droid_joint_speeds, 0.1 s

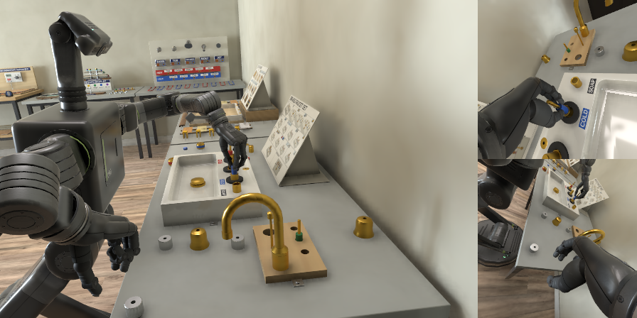R joints 103 125 -78 124 131 -91 -62, 176 -423 178, 1 1 -100, 39 92 1, 42, tips 15 18 124, 24 76 125, 6 76 125, -10 40 66, -22 39 60. L joints 91 62 -80 126 80 -60 21, 421 154 133, 1 -2 -100, -70 71 -2, 8, tips 14 -35 124, 24 -57 125, 6 -59 125, -10 -43 56, -22 -42 51. Torso joints 241. Base. Camera 361 -895 519, 7 94 -33, 99 -10 -6

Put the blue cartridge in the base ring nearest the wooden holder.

[0.00, 0.00, 0.00, 0.00, 0.00, 0.00, 0.00, 0.56, 0.000, 0.000, 0.000, 0.000, 0.000, 0.000, 0.000, 0.000, 0.000, 0.000, 0.000, 0.000, 0.000, 0.000, 0.000, -0.08, 0.03, -0.03, 0.03, -0.09, 0.06, 0.01, 1.00, -0.004, -0.012, -0.011, -0.004, 0.010, -0.011, -0.008, 0.008, -0.010, 0.000, 0.000, 0.000, 0.000, 0.000, 0.000, -0.001, 0.000, 0.000, 0.00]
